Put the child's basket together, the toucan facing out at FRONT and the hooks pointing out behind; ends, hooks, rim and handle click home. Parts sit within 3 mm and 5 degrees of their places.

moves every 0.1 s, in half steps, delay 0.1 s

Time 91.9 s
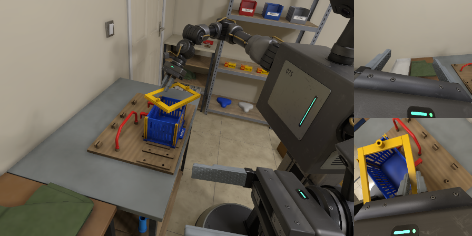C535 R495614472460582459424496565017e568550543 L509548289402507516517536592110e617564233

R475514438500456500500
R475512442500458502500
R480512445500462502500
R484510455500468502500
R490512471500478500500
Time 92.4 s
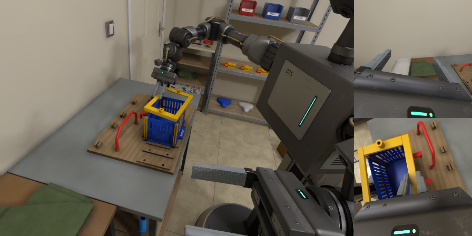C535 R489617458477582448406495534017e552549534 L509548289402507516517536592110e617564233

R493512483500488500500
R497510492
R500504498498498500500
hold
hold
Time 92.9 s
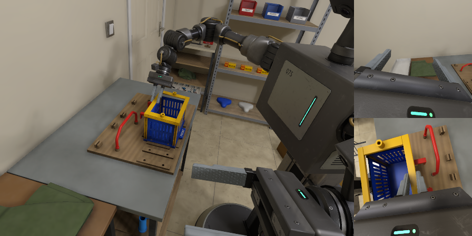C535 R488619453482582446403495524017e548550530 L509548289402507516517536592110e617564233

hold
R500502500
R500504500
R500506500
R500506500
R500508500
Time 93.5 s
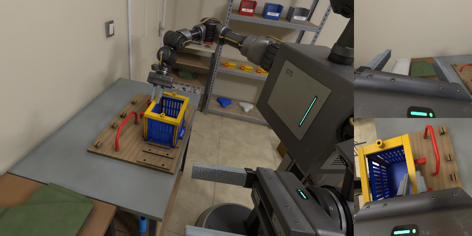C535 R487620453482582445403495524017e548551530 L509548289402507516517536592110e617564233

R500508500
R498506500
R496504502
R496504502500500498500
R498508500500500496500
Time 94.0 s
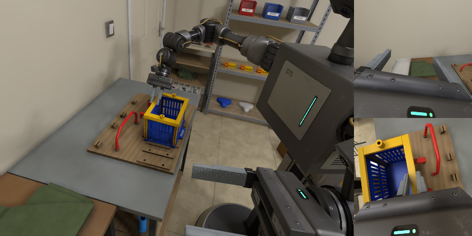C535 R487622453482582445403495524017e547551530 L509548289402507516517536592110e617564233

R500510500500500494500
R500512500499500492500
hold
hold
hold
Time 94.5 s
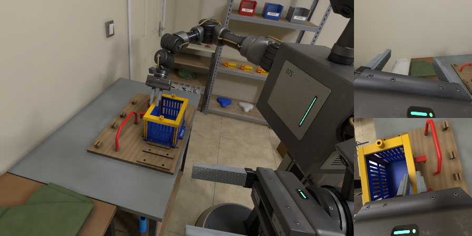C535 R487624453486582445403499524017e546552528 L509548289402507516517536592110e617564233

R502502500
R502506500500500498525
hold
hold
hold
hold
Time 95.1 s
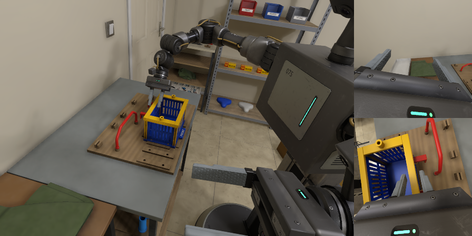C535 R487625453487582445403500524042e545552528 L509548289402507516517536592110e617564233

hold
R500496500500500500540
R500482500500500500540
R506466498500500500540
R531466490500500500539e517480517
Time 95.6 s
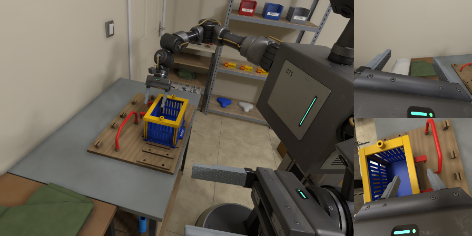C535 R487623453487582445403500524078e545552528 L509548289402507516517536592110e617564233

R559476481e526486522
R575490478e530496526
R571498478e526504522
R551510486498500500500e519506513
R527516492e511510507
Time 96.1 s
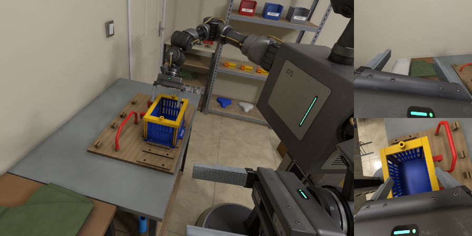C535 R501619449486582445403500524110e551550532 L510548289402507516517536592110e617564233

R510518497
R504516498
R500508500
hold
hold
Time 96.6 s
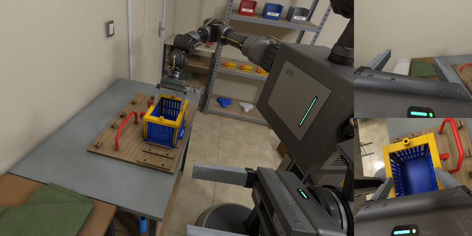C535 R503621448486582444403500524110e552551533 L510548289402507516517536592110e617564233

hold
R500518502
R500526502
R500534502
R500542502
R500548502
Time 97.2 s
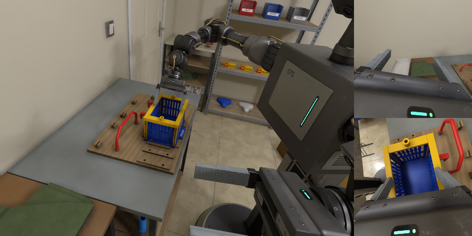C535 R503621448486581443403500524110e553552534 L510548289402507516517536592110e617564233

R500550502
R500550502
R500546502
R500534502
R500522500
R500512500
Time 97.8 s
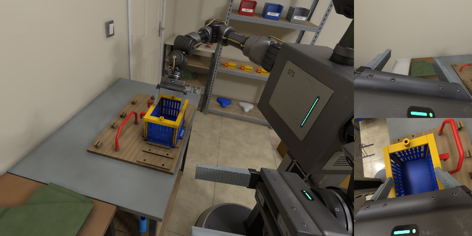C535 R503622448486580442403500524110e553552534 L510548289402507516517536592110e617564233

R500506500
hold
hold
hold
hold
R490494497
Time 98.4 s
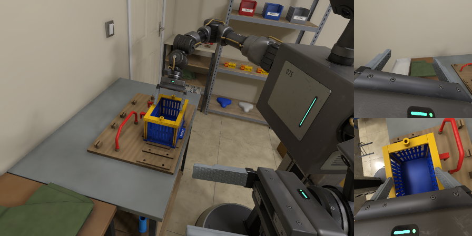C535 R503622448486582444403500524110e552552534 L510548289402507516517536592110e617564233

R477482494
R451468486
R430464479500500500460
R412462473500500500460e444470448
R401468472502500500460
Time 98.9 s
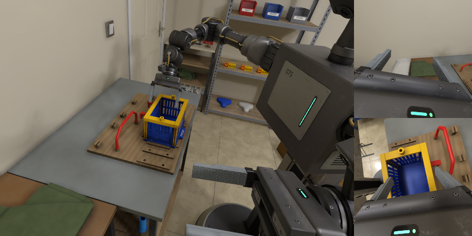C535 R495617446486582444403500524107e547549529 L509548289402507516517536592110e617564233

R395476470502500502460
R393490470500500502460
R397510470500500502470
R406530473
R430548479
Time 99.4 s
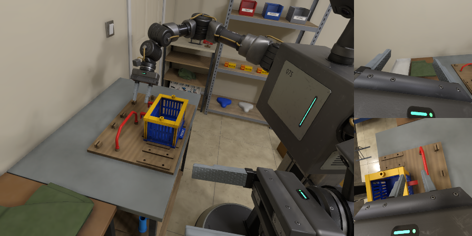C535 R470612439487582444403500523035e532545512 L509548289402507516517536592110e617564233

R455556489
R482552497
R494536500
R500520502
hold
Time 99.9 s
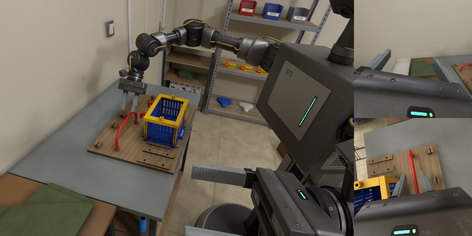C535 R460623436486582445403500523034e525551503 L509548289402507516517536592110e617564233

hold
hold
R500500500
R500508496
R497524490
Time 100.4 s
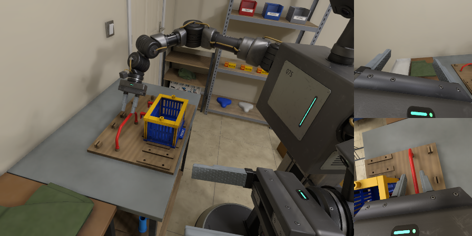C535 R460624436486582445403499524034e525552503 L509548289402507516517536592110e617564233

R497540482
R494552478
R494550480
R497540486
R499522492
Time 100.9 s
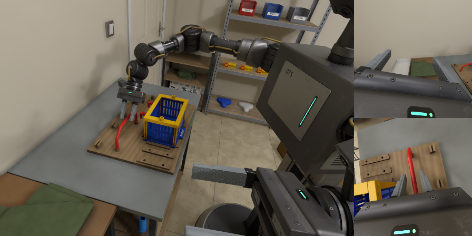C535 R459633432486582445403500524034e523557499 L509548289402507516517536592110e617564233

R500510496
R500502500
hold
R500500500500500500466
hold
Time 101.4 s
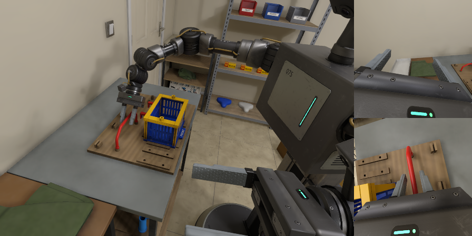C535 R459636431486582445403499524034e522559498 L509548289402507516517536592110e617564233

hold
hold
hold
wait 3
R502482502
R506462502
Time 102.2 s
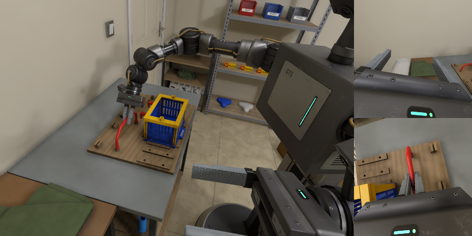C535 R459636431486582445403499524010e522559498 L509548289402507516517536592110e617564233

R517436507
R533422511
R543404517
R550398518500500498500
R558396522e540436551
